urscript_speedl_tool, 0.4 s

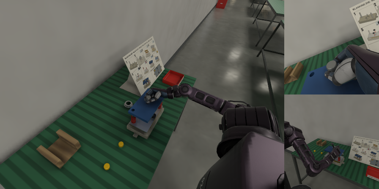R 50 521 500, -73 43 -53, -59 0 81, 0, tips 13 30 103, 14 43 102, 5 40 53, -9 35 47, -18 35 43. Base. Camera 1493, 4 69 72, 100 -5 0

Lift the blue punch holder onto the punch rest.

speedl(in_tool([0.003, 0.000, -0.001, 0.00, 0.00, 0.00]), a=5)
rq_move(255)
set_thumb([0.000, 0.000, 0.000])
set_index([-0.001, 0.004, 0.002])
set_middle([0.000, 0.000, 0.000])
set_ring([0.000, 0.000, 0.000])
set_little([0.000, 0.000, 0.000])
set_base([0.000, 0.000, 0.000])
